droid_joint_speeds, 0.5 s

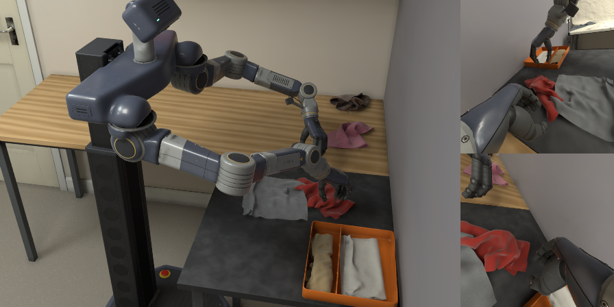R joints 4 83 -103 61 74 -38 25, 600 97 96, 3 3 -100, 75 66 4, 33, tips 15 23 124, 21 71 126, 4 71 125, -12 71 122, -28 73 109. L joints 72 77 -102 68 132 -64 -54, 478 327 92, -21 -37 -90, -76 64 -9, 32, tips 15 -24 124, 21 -70 125, 4 -70 126, -13 -70 122, -27 -72 109. Torso joints 569. Base. Camera 689 -1295 1129, -25 81 -54, 96 29 -1

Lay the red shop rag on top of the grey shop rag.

[-0.22, -0.22, 0.32, -0.57, 0.57, -0.08, -1.28, 0.66, 0.000, 0.000, 0.000, 0.000, 0.000, 0.000, 0.000, 0.000, 0.000, 0.000, 0.000, 0.000, 0.000, 0.000, 0.000, 0.00, 0.00, 0.00, 0.00, 0.00, 0.00, 0.00, 0.67, 0.000, 0.000, 0.000, 0.000, 0.000, 0.000, 0.000, 0.000, 0.000, 0.000, 0.000, 0.000, 0.000, 0.000, 0.000, 0.000, 0.000, 0.000, 0.000]
